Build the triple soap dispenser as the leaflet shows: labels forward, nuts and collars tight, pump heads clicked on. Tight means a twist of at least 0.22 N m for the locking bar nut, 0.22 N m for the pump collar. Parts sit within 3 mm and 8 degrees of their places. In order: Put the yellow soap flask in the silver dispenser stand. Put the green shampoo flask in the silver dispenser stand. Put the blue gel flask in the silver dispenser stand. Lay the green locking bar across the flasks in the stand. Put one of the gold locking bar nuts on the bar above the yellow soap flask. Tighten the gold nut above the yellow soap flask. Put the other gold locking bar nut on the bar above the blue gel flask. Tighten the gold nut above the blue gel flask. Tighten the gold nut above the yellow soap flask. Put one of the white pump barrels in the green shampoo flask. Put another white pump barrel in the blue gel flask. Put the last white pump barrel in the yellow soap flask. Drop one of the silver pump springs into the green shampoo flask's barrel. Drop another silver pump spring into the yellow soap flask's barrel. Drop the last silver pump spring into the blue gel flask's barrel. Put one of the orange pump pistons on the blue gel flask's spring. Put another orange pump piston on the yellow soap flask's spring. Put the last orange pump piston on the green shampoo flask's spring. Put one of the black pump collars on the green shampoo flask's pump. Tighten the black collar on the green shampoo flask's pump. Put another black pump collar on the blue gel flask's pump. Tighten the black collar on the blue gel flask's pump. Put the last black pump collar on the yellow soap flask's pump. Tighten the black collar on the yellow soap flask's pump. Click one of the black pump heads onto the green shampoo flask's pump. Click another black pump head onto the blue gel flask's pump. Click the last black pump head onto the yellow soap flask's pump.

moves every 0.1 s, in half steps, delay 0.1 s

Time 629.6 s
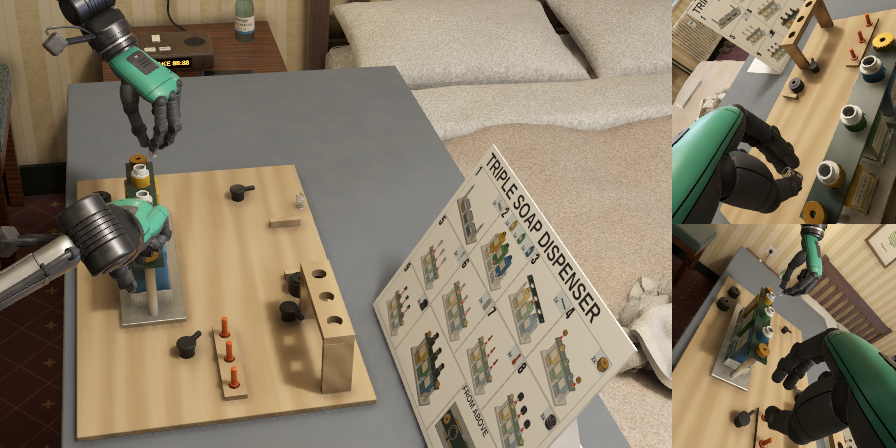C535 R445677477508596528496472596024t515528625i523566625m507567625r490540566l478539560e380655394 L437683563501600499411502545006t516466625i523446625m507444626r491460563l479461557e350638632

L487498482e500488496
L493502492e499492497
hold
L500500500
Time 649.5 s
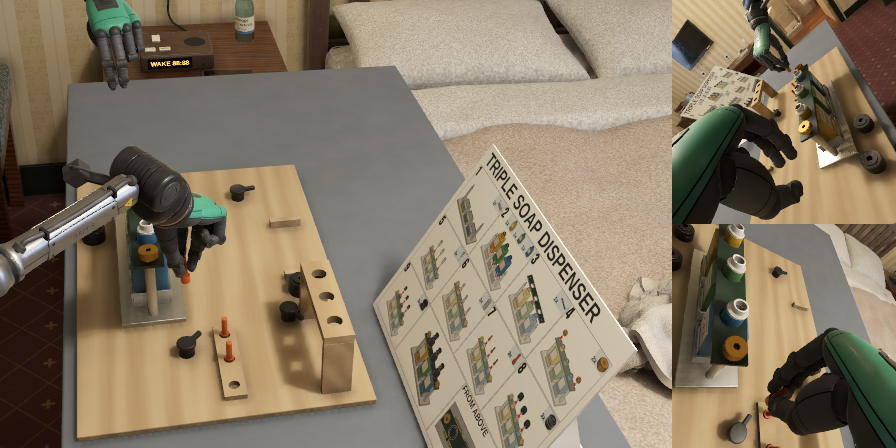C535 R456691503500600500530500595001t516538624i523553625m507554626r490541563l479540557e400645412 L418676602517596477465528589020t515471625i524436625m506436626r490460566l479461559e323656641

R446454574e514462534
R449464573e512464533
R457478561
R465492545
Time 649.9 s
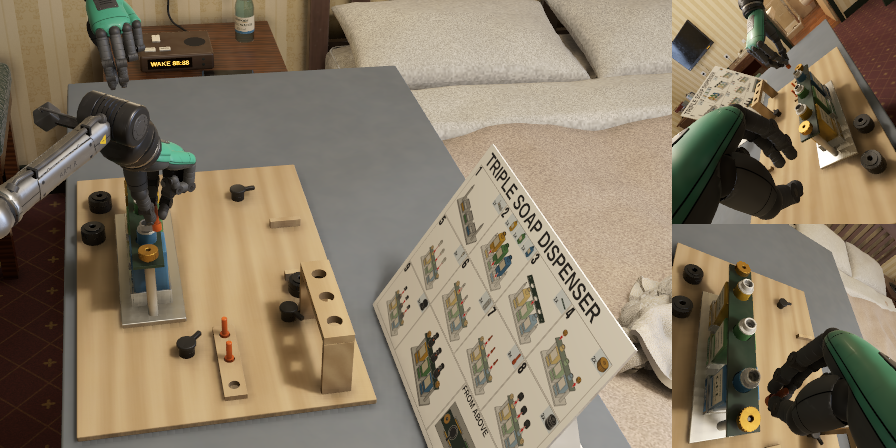C535 R445682518500600500530500595001t516538624i523553625m507554626r490541563l479540557e403638418 L418676602518596477465528589020t515471625i524436625m506436626r490460566l479461559e323656641

R479502527
R490506515
hold
hold
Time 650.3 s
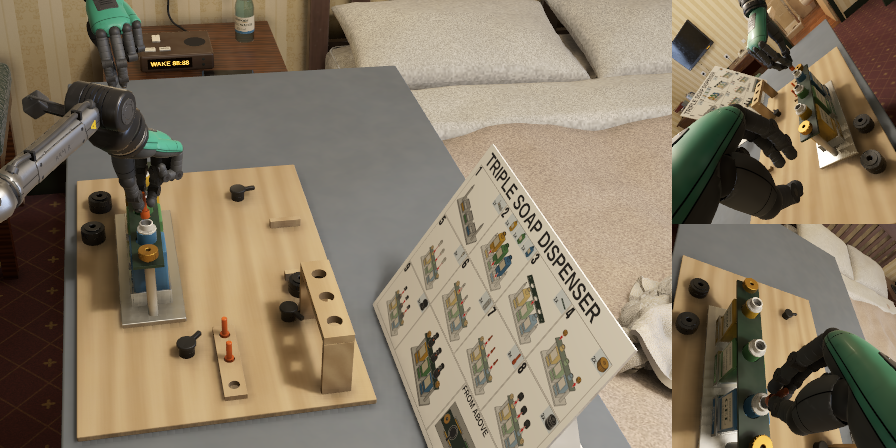C535 R441682524500600500530500595001t516538624i523553625m507554626r490541563l479540557e405636422 L418676602517596477465528589020t515471625i524436625m506436626r490460566l479461559e323656641

hold
R503506495511500510500
R506510492520500517500
R508508493515500514500
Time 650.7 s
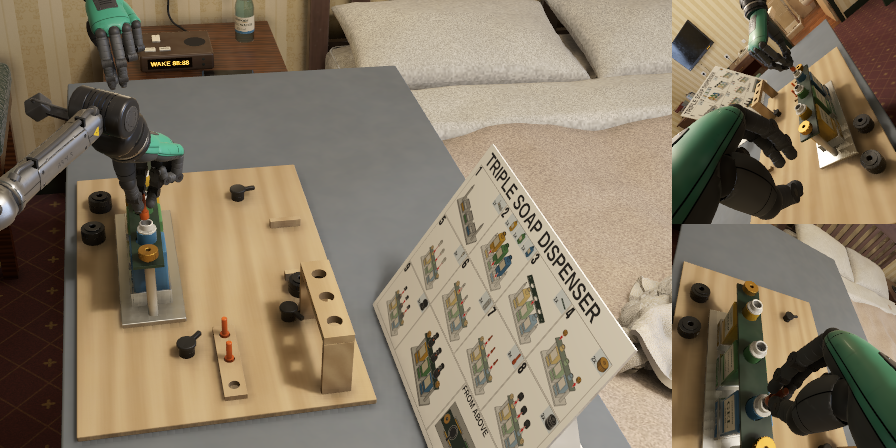C535 R441683523496600505530497595001t516538624i523553625m507554626r490541563l479540557e405637421 L418676602518596477465528589020t515471625i524436625m506436626r490460566l479461559e323656641

R505502496
hold
hold
hold
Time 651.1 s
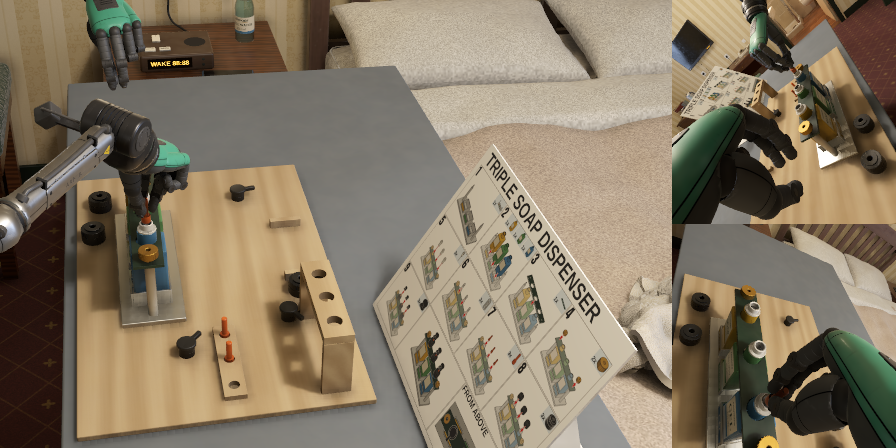C535 R442684523491599509530494595001t516538624i523553625m507554626r490541563l479540557e405641419 L418676602518596477465528589020t515471625i524436625m506436626r490460566l479461559e323656641

hold
R500502500
R500506500501502498500
R499510502
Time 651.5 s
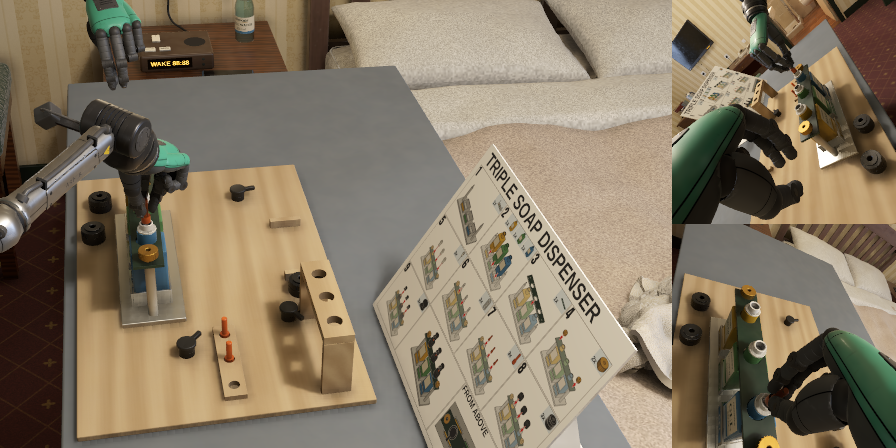C535 R442684523491599509531494595001t516538624i523553625m507554626r490541563l479540557e405641419 L418676602517596477465528589020t515471625i524436625m506436626r490460566l479461559e323656641

R500510500
R498510499
R499512497
R500508500
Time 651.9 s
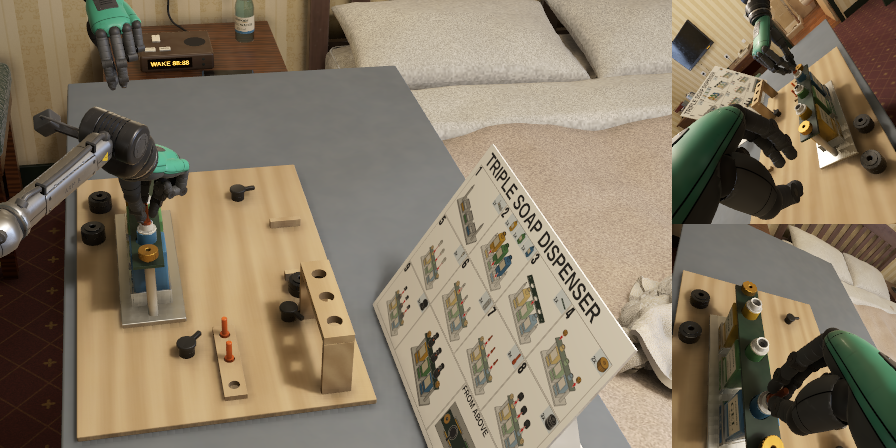C535 R442687523492599510531493595001t516538624i523553625m507554626r490541563l479540557e405641419 L418676602517596477465528589020t515471625i524436625m506436626r490460566l479461559e323656641

R500504500
hold
hold
R500500500t499501500
Rt500501500m500499500
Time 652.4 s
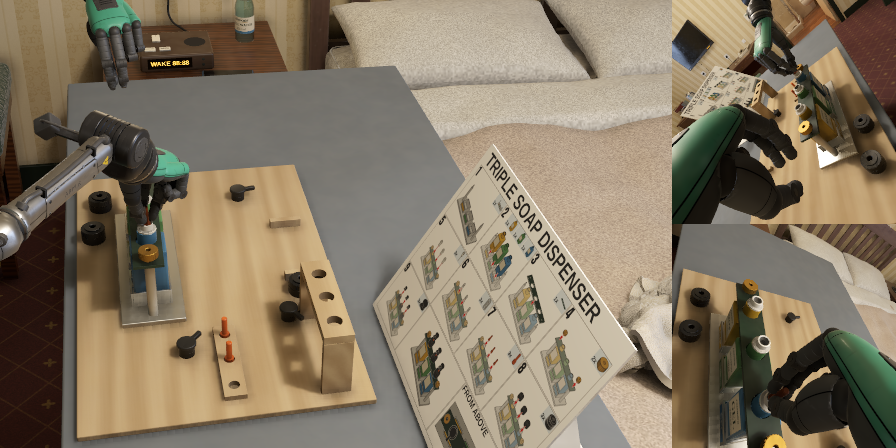C535 R442687523492599510531493595001t516538624i523553625m507554626r490541563l479540557e405642419 L418676602518596477465528589020t515471625i524436625m506436626r490460566l479461559e323656641

Rt500499500i500501500m500501500
Rt500499500i500502500m500502500
Rt500498500i500503500m500503500
Rt500497500i500503500m500503500
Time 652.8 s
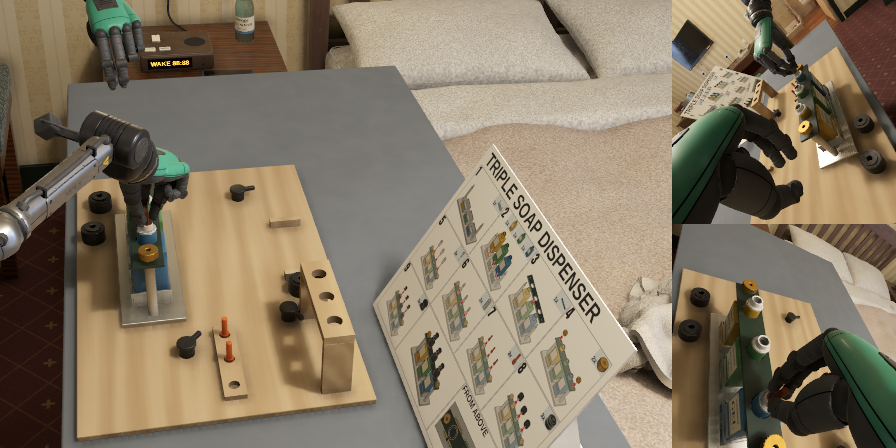C535 R442687523492599510531493595003t515536624i523554625m507555626r490541563l479540557e405642419 L418676602517596477465528589020t515471625i524436625m506436626r490460566l479461559e323656641

Rt500494500i500507500m500507500
Rt500496500r500500502l500499501
Ri500505500
Rl500500502
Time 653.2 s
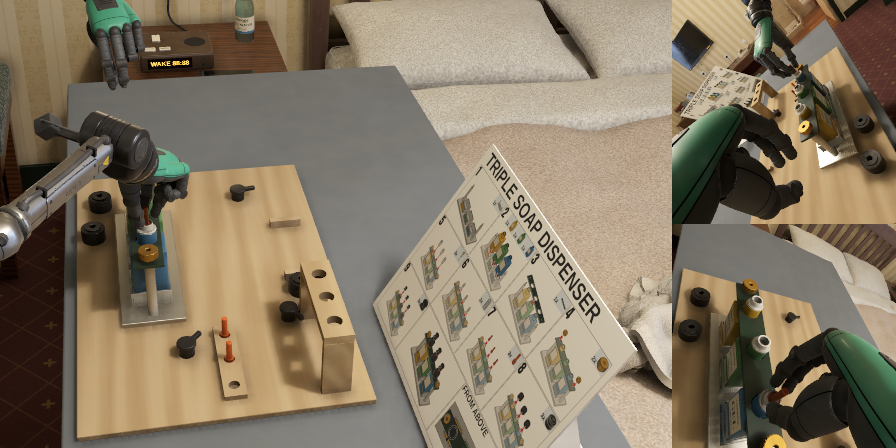C535 R442688523492599510531493595015t515532624i523561625m507562626r491540564l479539558e405642419 L418676602518596477465528589020t515471625i524436625m506436626r490460566l479461559e323656641

Rl500500501
Rr500500501l500500501
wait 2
R501490498t500497500i500502500m500502499e498490504
R504480497 Le502496501
R511478492498502499500i500502500
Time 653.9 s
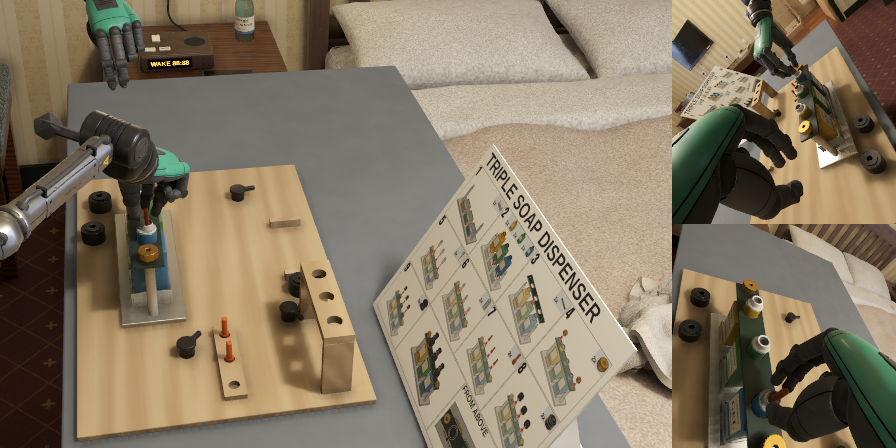C535 R442687523492599510531493595017t515531624i523563625m507563625r491540566l479539559e405641419 L418676602518596477465528589020t515471625i524436625m506436626r490460566l479461559e323657641

R520480483496504498500
R533498472496506498500
R546514463496508495500
R556540457494510495500
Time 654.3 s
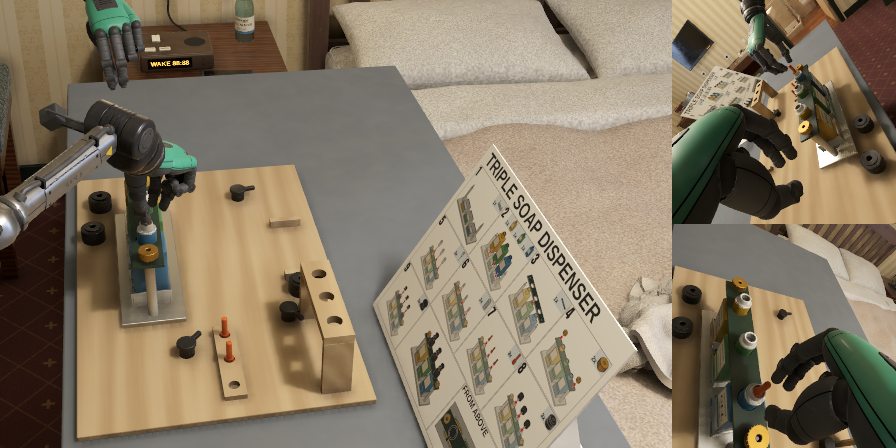C535 R446684519493599508534494594021t515528624i523565625m507565625r491540566l479539559e404640418 L418676602518596477465528589020t515471625i524436625m506436626r490460566l479461559e323656641

R560558454494510495500
R560568452494510495500
R558568453494512495500
R551560459493510496500
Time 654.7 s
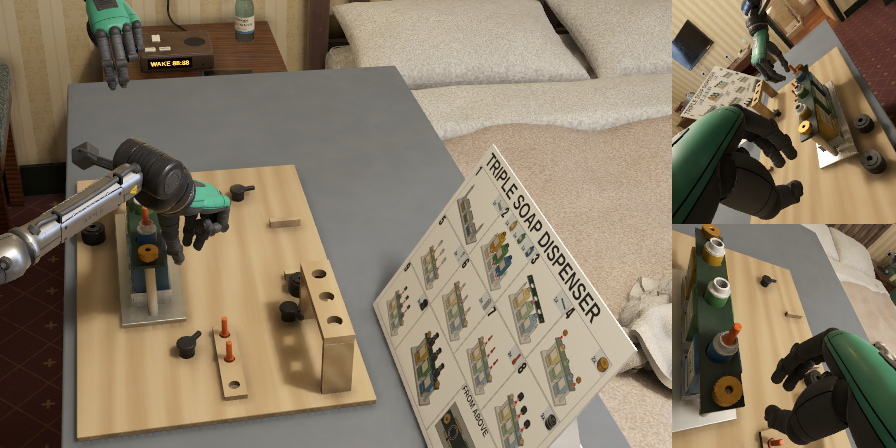C535 R459695510497600504540497592021t515528624i523565625m507565625r491540566l479539559e404645416 L418676602518596477465528589020t515471625i524436625m506436626r490460566l479461559e323656641

R542550466495508497500e505512503
R531536475496506495500e502504501
R520522483497504496500
R511508492
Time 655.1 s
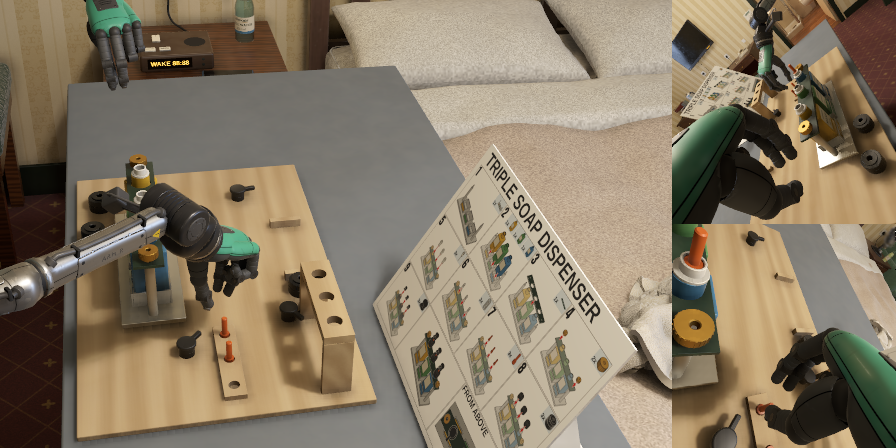C535 R468706502500600500546500589021t515528624i523565625m507565625r491540566l479539559e405648416 L418676602517596477465528589020t515471625i524436625m506436626r490460566l479461559e323656641

hold
hold
hold
R499512502t500503500
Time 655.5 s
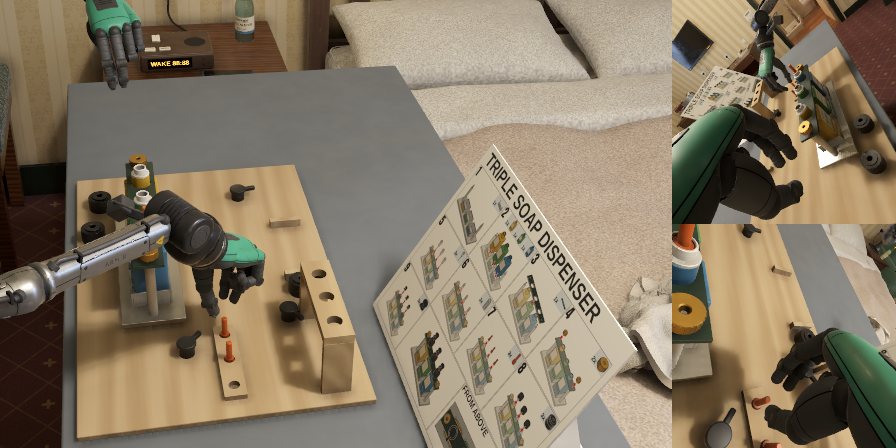C535 R469707501500600500546500589021t515528624i523565625m507565625r491540566l479539559e405648417 L418676602518596477465528589020t515471625i524436625m506436626r490460566l479461559e323656641

R499526502i500499500r500500499l500500499
R498538499r499500500l501500500
R500540500t500502499i500499500m500499500r500500499l500500499
R500534500t500499500r500500501l500500501
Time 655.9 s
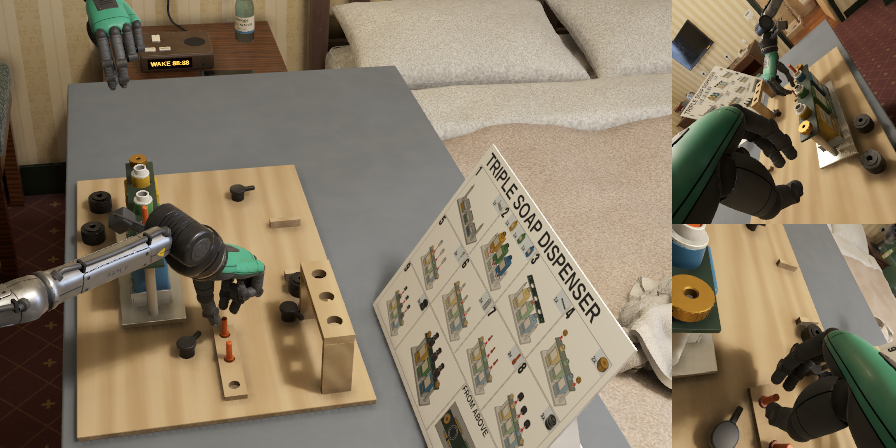C535 R469713501500600500546500589018t515531624i523564625m507565625r490540566l479539559e406650417 L418676602517596477465528589020t515471625i524436625m506436626r490460566l479461559e323656641

R500522500
R498510499
hold
hold
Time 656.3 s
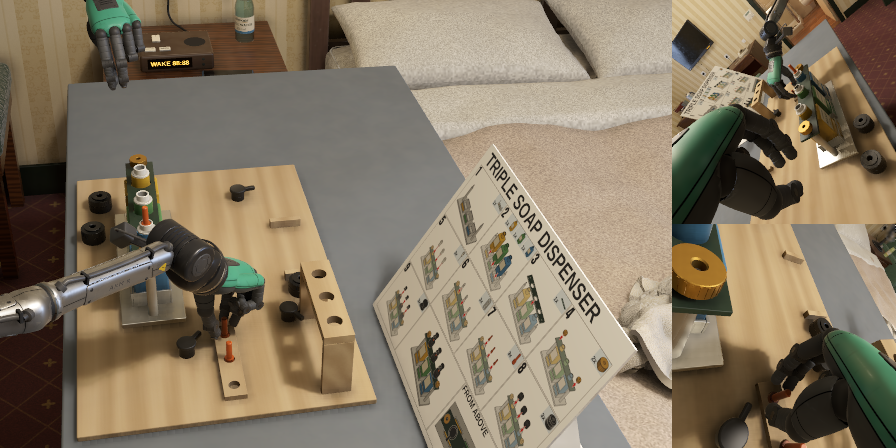C535 R469717501500600500546500589018t515530624i523564625m507564625r490540566l479539560e406652417 L418676602517596477465528589020t515471625i524436625m506436626r490460566l479461559e323656641

R500500500t500502500i500498500m500498500
Rt500505500i500496500m500496500
Ri500495500
Rt500504500i500495500m500496500
Rt500504500i500495500m500496500
Rt500504500i500495500m500496500
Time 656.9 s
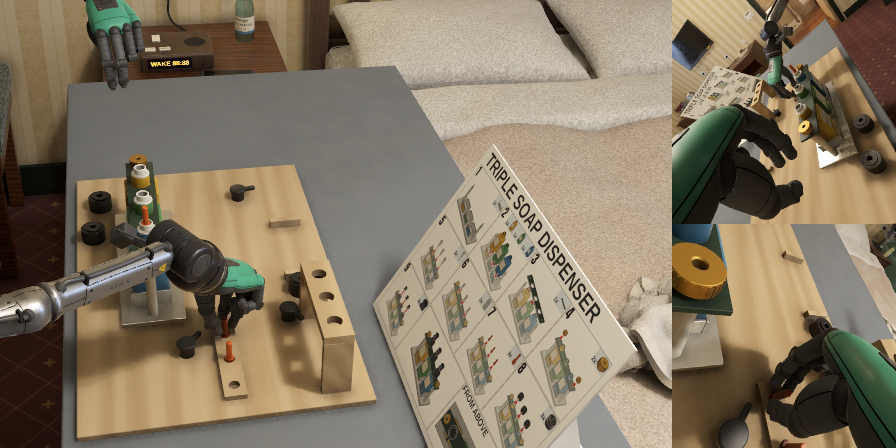C535 R469718501500600500546500589009t515535624i523559625m507560625r490540566l479539560e406652417 L418676602517596477465528589020t515471625i524436625m506436626r490460566l479461559e323656641

Rt499504500i500495500m500496500
Rt499504500i500495500m500495500
Rt500502499i500499499m500499499r500500499l500500499
Rr500500498l500500498
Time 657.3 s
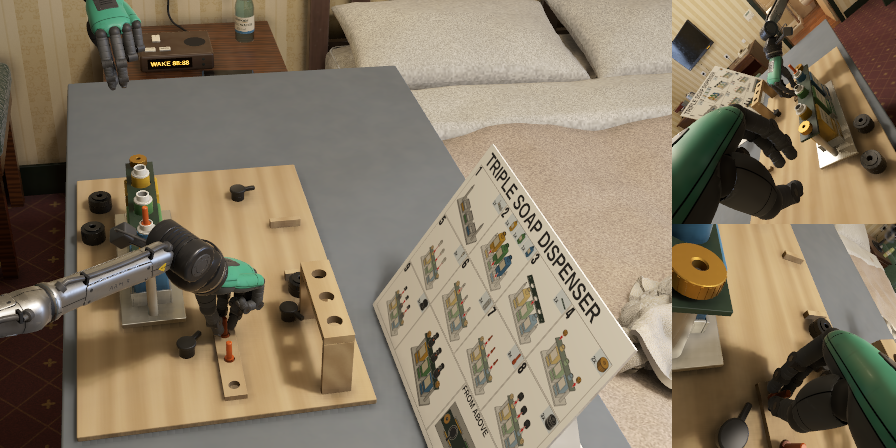C535 R469717501500600500546500589001t515538625i524553626m507556626r490540566l479539560e406652417 L418676602517596477465528589020t515471625i524436625m506436626r490460566l479461559e323656641

Rr500500497
Rt500503499m499498499l501500498
hold
hold
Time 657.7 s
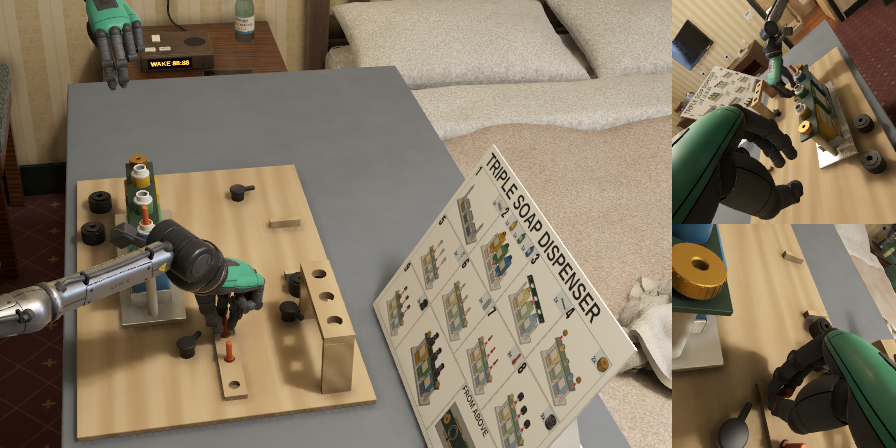C535 R469717501500600500546500589001t516539624i524553625m506557625r490540564l479539558e406652417 L418676602517596477465528589020t515471625i524436625m506436626r490460566l479461559e323656641

hold
hold
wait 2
R499490502t499501500r500500499
R498478504
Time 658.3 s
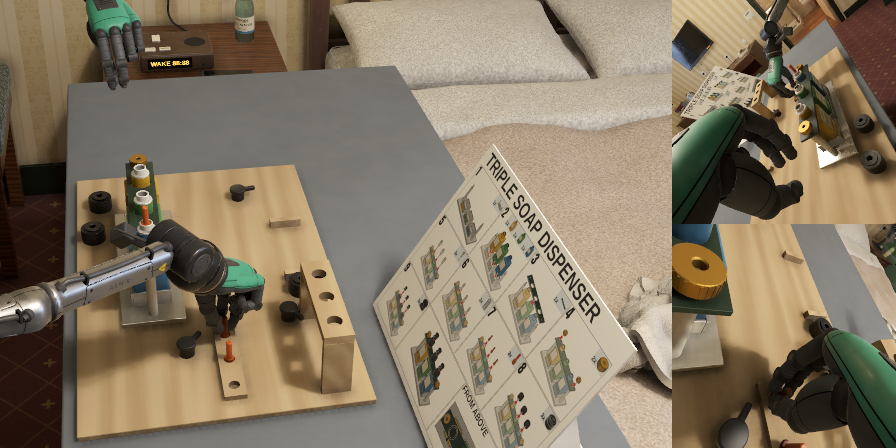C535 R469717501500600500546500589000t516539624i524553625m506556625r490540563l479539557e406652417 L418676602517596477465528589020t515471625i524436625m506436626r490460566l479461559e323656641

R491464513e500480504
R482456527i500499500
R470448545
R463442559
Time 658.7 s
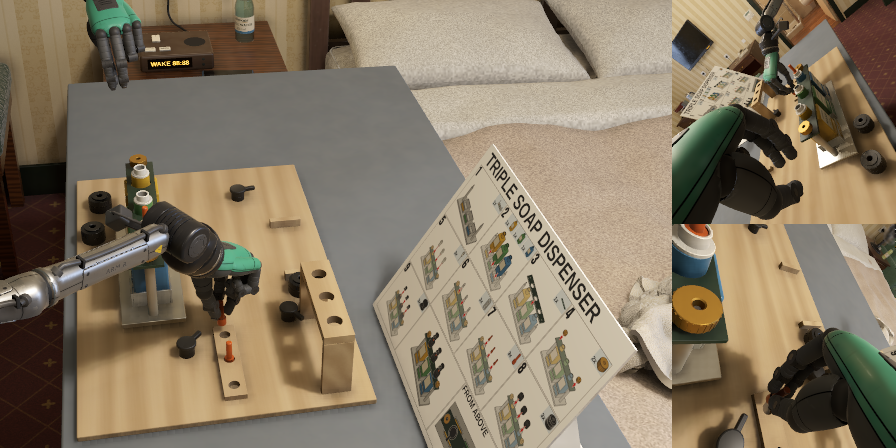C535 R468711504500600500546500589000t515539624i524553625m506556625r490540563l479539557e406649418 L418676602517596477465528589020t515471625i524436625m506436626r490460566l479461559e323657641

R457442570m500499500
R452446576e511458539
R451446578e509452543
R451446578
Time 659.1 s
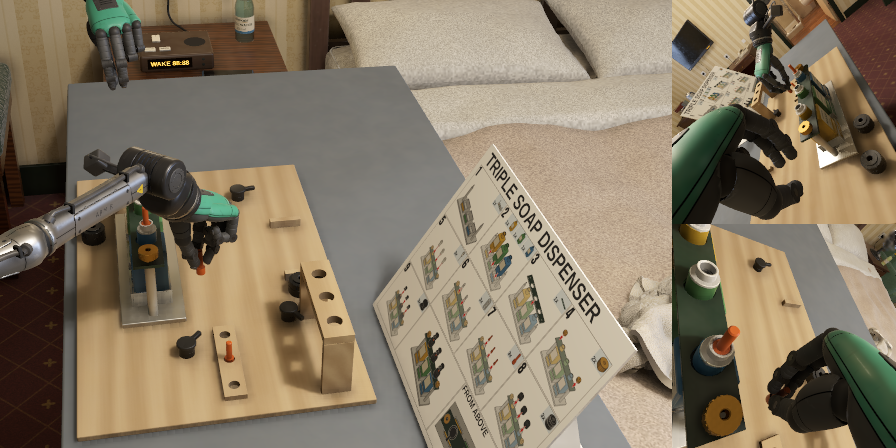C535 R459699518500600500546500589000t515539624i524552625m506556625r490540563l479539557e408642424 L418676602517596477465528589020t515471625i524436625m506436626r490460566l479461559e323657641

R450448580
R450452580t499502499
R450456580e506462559
R449460582e503460564
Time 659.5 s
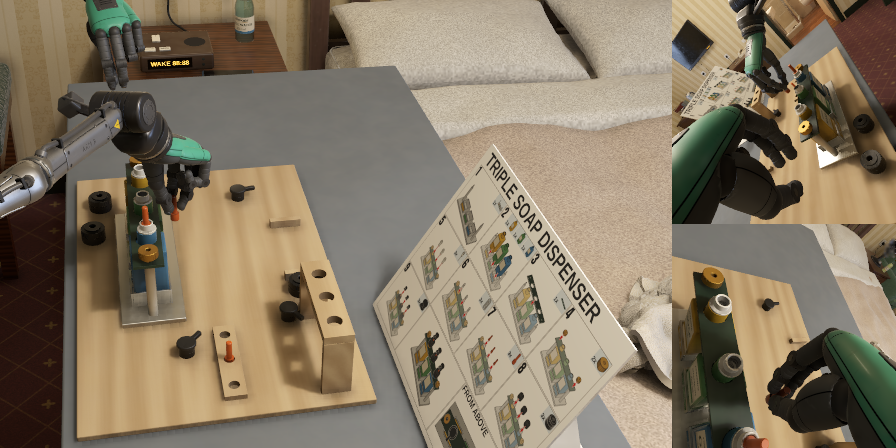C535 R448688535500600500546500589000t515539624i524552625m506556625r490540563l479539557e410633434 L418676602517596477465528589020t515471625i524436625m506436626r490460566l479461559e323656641

R449470582
R451478578
R458490564
R468498549
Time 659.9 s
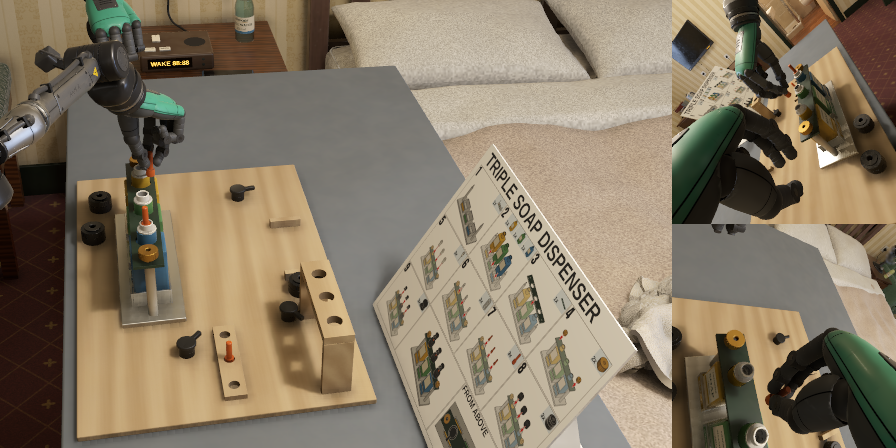C535 R438682553500600500546500589000t515539624i524552625m506556625r490540563l479539557e411626448 L418676602517596477465528589020t515471625i524436625m506436626r490460566l479461559e323656641

R483504529e497490528
R490508515
hold
hold
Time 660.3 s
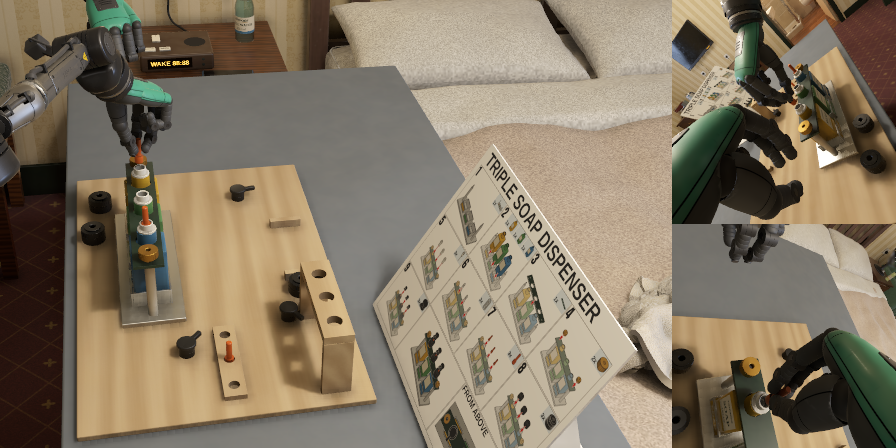C535 R433682560500600500547500589000t515539624i524552625m506556625r490540563l479539557e410625455 L418676602517596477465528589020t515471625i524436625m506436626r490460566l479461559e323657641

hold
hold
R503506495513500497500
R503510490523500498500
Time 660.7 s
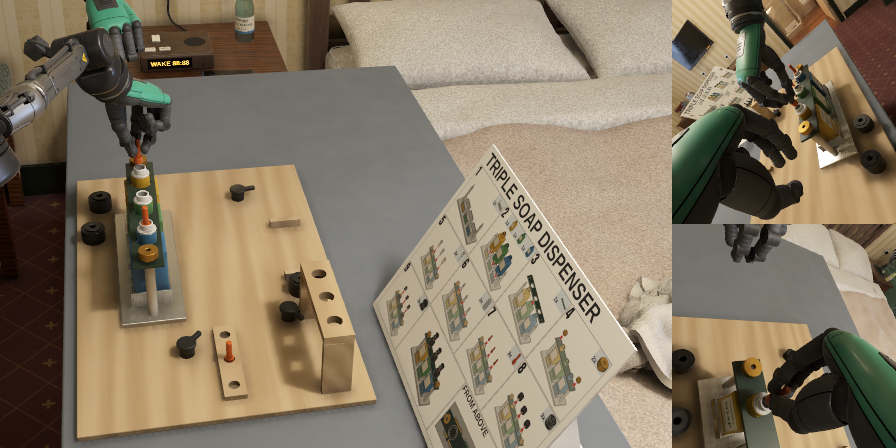C535 R433682560501600501546499589000t515539624i524552625m506556625r490540563l479539557e410625455 L418676602518596477465528589020t515471625i524436625m506436626r490460566l479461559e323657641

R500508491519500498500
hold
R500500500502500501500
hold
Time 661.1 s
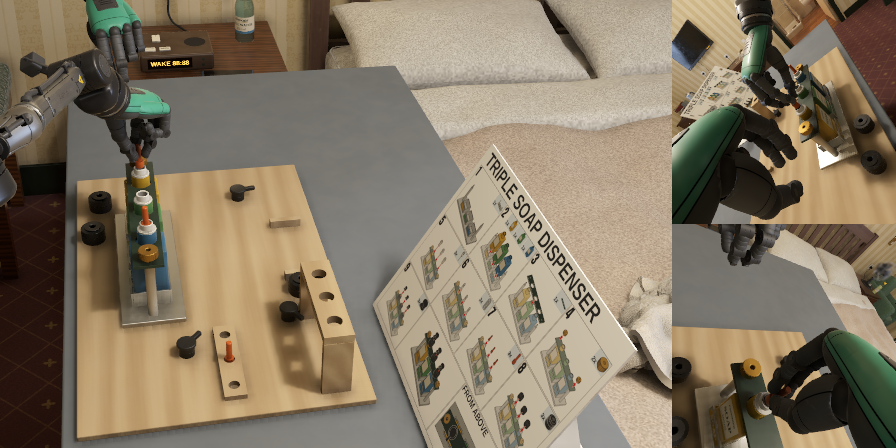C535 R433684559502599512546489588000t515539624i524552625m506556625r490540563l479539557e411627449 L418676602517596477465528589020t515471625i524436625m506436626r490460566l479461559e323657641

R500498500
hold
hold
R498502499
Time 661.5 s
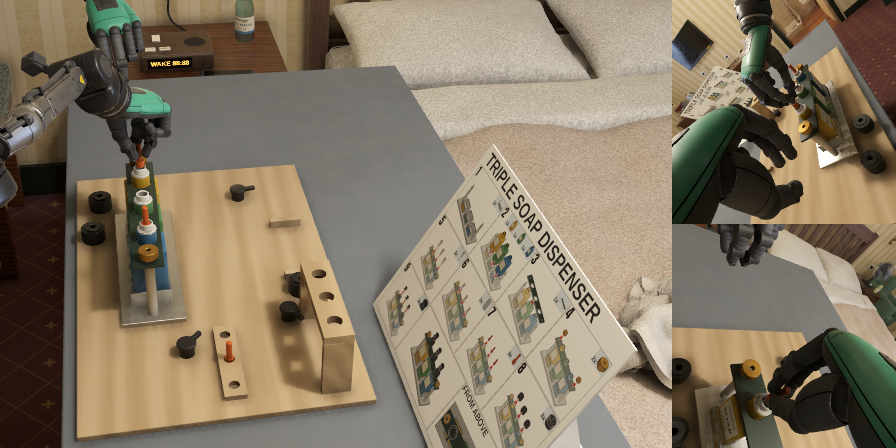C535 R433684559501599512546489588000t515539624i524552625m506556625r490540563l479539557e411627449 L418676602517596477465528589020t515471625i524436625m506436626r490460566l479461559e323657641

R498506499501500498500
R498508499
R498510499
R498510499
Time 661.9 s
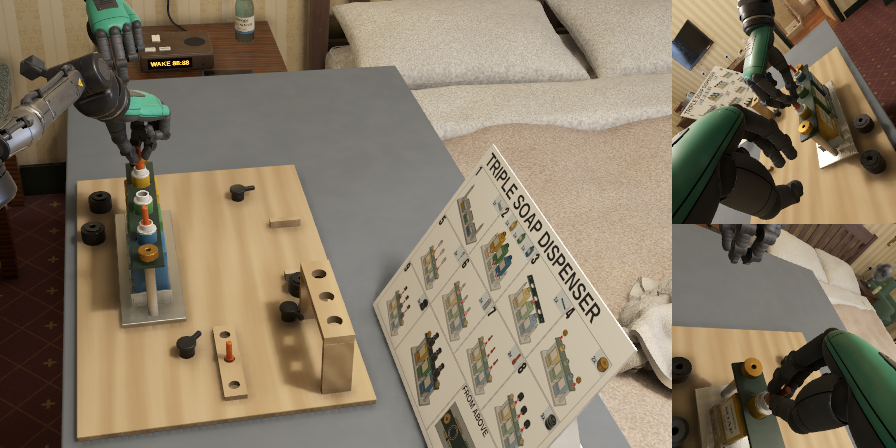C535 R433685559502599512546488588000t515539624i524552625m506556625r490540563l479539557e411627448 L418676602517596477465528589020t515471625i524436625m506436626r490460566l479461559e323657641

R500510500
R500508500
hold
hold
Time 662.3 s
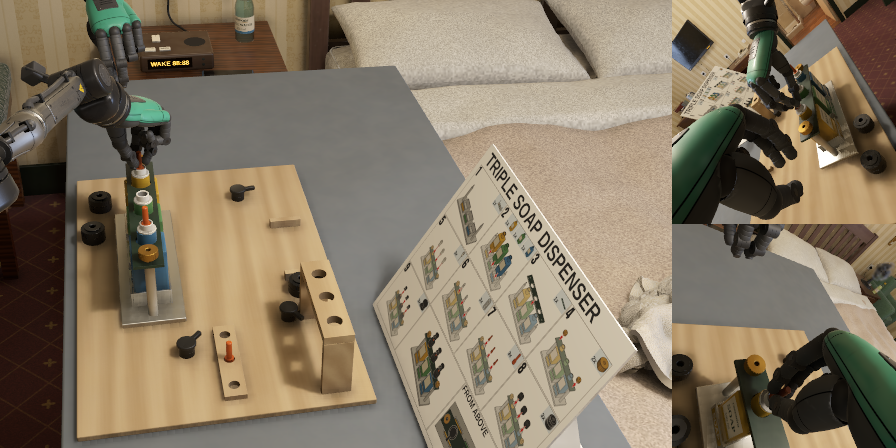C535 R433687559502599512546488588000t515539624i524552625m506556625r490540563l479539557e411628448 L418676602517596477465528589020t515471625i524436625m506436626r490460566l479461559e323657641

hold
Rt500501500
Rt500501500m500499500
Rt500499500i500501500m500501500
Rt500498500i500502500m500502500
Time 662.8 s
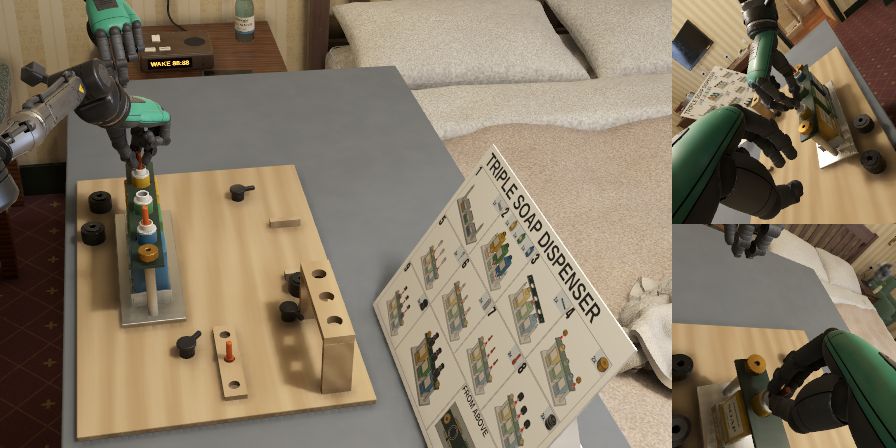C535 R433687559502599512546488588000t515539624i524552625m506556625r490540563l479539557e411628449 L418676602517596477465528589020t515471625i524436625m506436626r490460566l479461559e323657641

Rt500497500i500503500m500503500
Rt500497500i500504500m500503500
Rt500495500i500507500m500504500r500500501l500500501
Ri500506501r500500502l500500502
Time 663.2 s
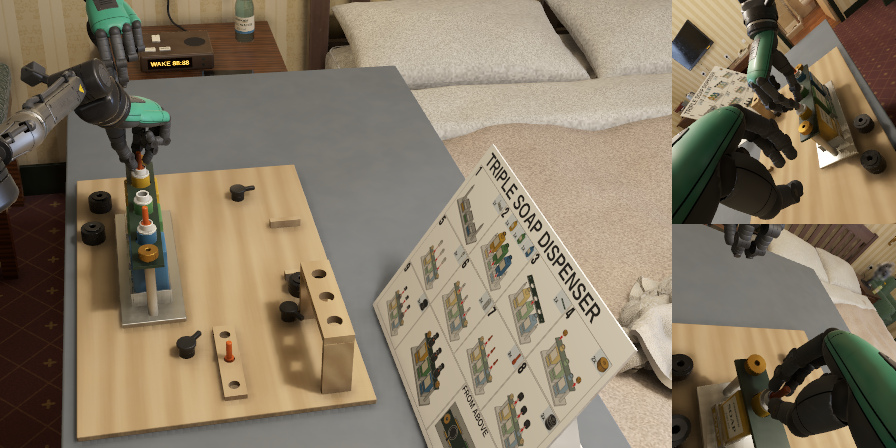C535 R433687559502599512546488588007t515536624i524556625m506560625r490540563l479539557e411628449 L418676602517596477465528589020t515471625i524436625m506436626r490460566l479461559e323657641

Rt500497500i500505501
Rt500498500r500500502
Rl500500501
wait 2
R500490500t500497500i500503500m500503500
R502478496
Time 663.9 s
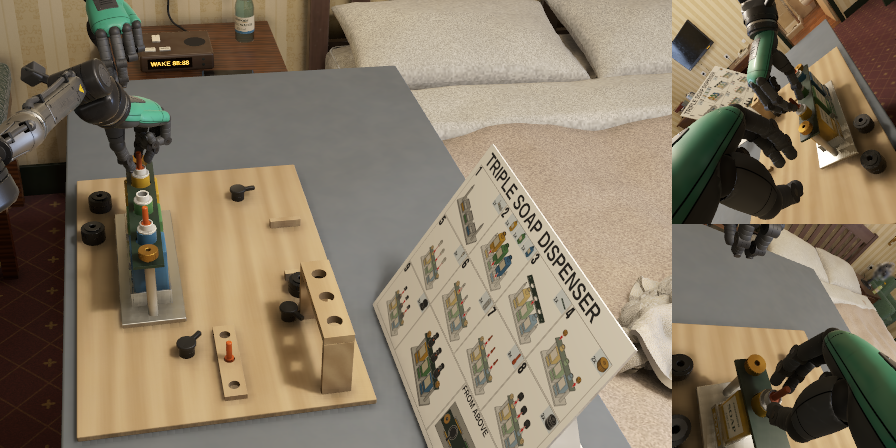C535 R433687559502599512546488588015t515532624i524562626m506562625r490540566l479539559e411628449 L418676602517596477465528589020t515471625i524436625m506436626r490460566l479461559e323657641

R508466484498500499500i500502500
R516462470e490492475
R528470449498500499500e488496458
R538482430497500501500
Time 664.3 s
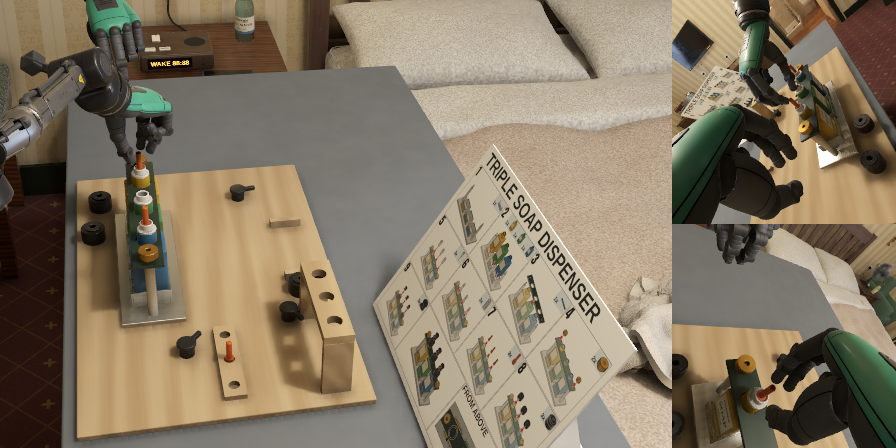C535 R435681556502599511546489588021t515529624i524565626m506565625r490540566l479539559e410627445 L418676602518596477465528589020t515471625i524436625m506436626r490460566l479461559e323656641

R548500415496500500500
R552514408495500502500
R553526406495500502500e486530436
R553534406495500502500
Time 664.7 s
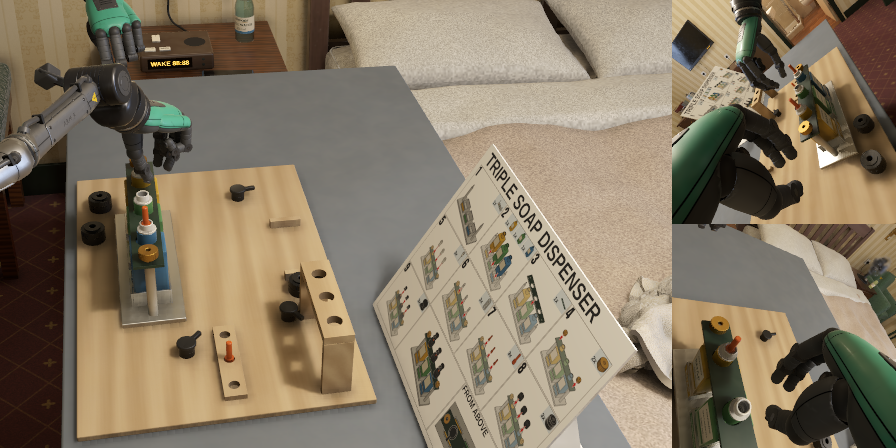C535 R444681539502600509546491588021t515529624i524565626m506565625r490540566l479539559e408632432 L418676602518596477465528589020t515471625i524436625m506436626r490460566l479461559e323656641

R549540408494500499500
R548546410494500499500
R550548411495500502500
R550550411495500502500e486532466
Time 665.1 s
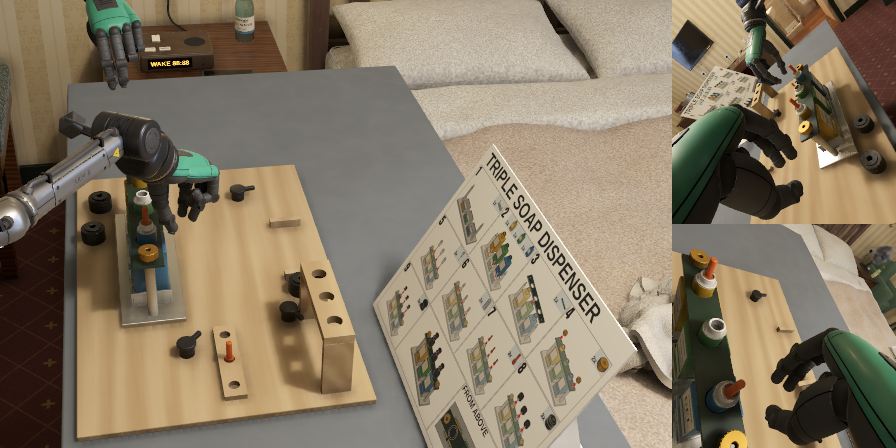C535 R455689519502600505546494588021t515529624i524565626m506565625r490540566l479539559e405639420 L418676602518596477465528589020t515471625i524436625m506436626r490460566l479461559e323656641

R549550413e484526469
R548550415496500500500
R543548421495500502500
R538540434
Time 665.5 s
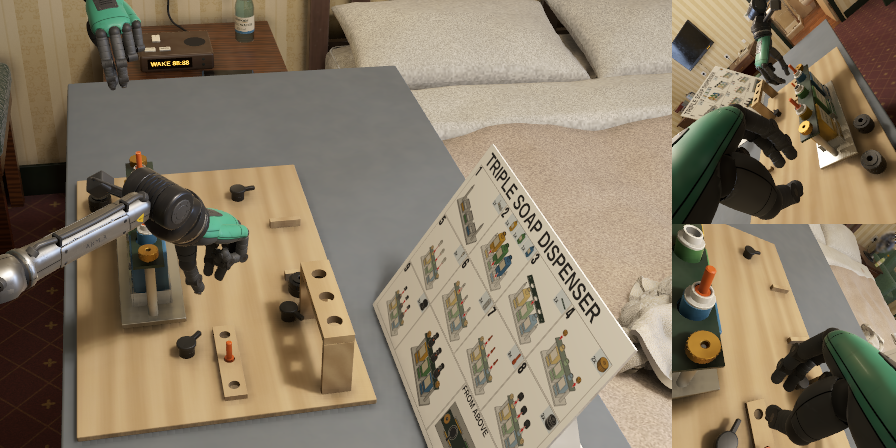C535 R466700500501600502546498589021t515529624i524565626m506565625r490540566l479539559e402646413 L418676602518596477465528589020t515471625i524436625m506436626r490460566l479461559e323656641

R526528453497502501500
R516518470
R507508486498500499500
hold
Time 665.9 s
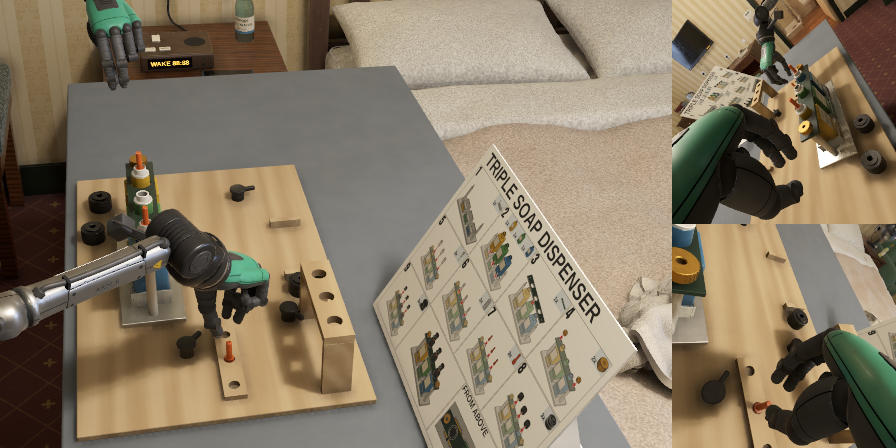C535 R472707489500600500547500588021t515529624i524565626m506565625r490540566l479539559e401651411 L418676602517596477465528589020t515471625i524436625m506436626r490460566l479461559e323656641

hold
hold
R500512500t501502500i500498500m500499500
R500524500r500500499l500500499
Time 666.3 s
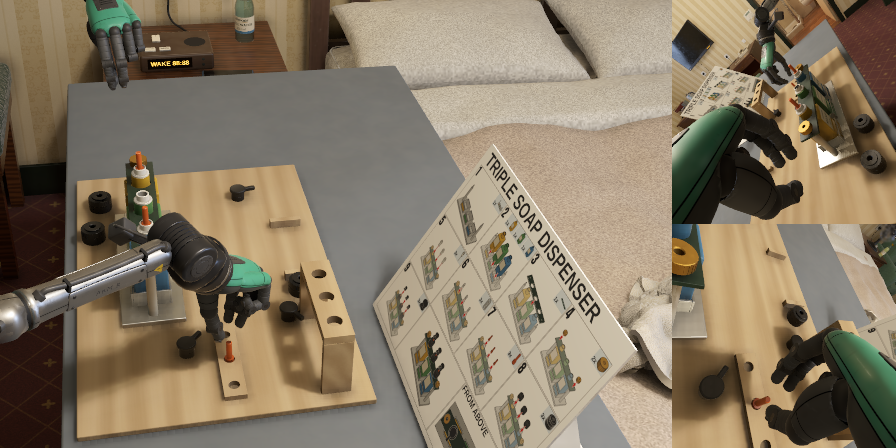C535 R472707489500600500547500589021t515529624i524565626m506565625r490540566l479539559e401651411 L418676602518596477465528589020t515471625i524436625m506436626r490460566l479461559e323656641

R500536500r499500500l501500500
R499542502m500499500l500500501e502508501
R498536499r500500501l500500501e502506501
R498522499e500502500
